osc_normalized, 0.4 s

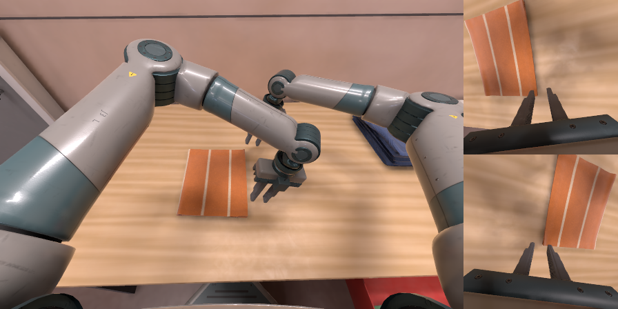R 659 -87 883, 0 27 -96, -1 96 27, 33. L 413 -91 882, -1 26 -97, 1 -97 -26, 32. Base. Head 0 50. Camera 134 -2 1433, 64 0 -77, 0 -100 0

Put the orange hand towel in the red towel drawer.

[-0.066, -0.009, 0.031, -0.054, 0.017, -0.197, 0.45, -0.008, 0.107, 0.033, -0.054, 0.010, -0.197, 0.46, 0.000, 0.000, 0.000, 0.000, 0.000]
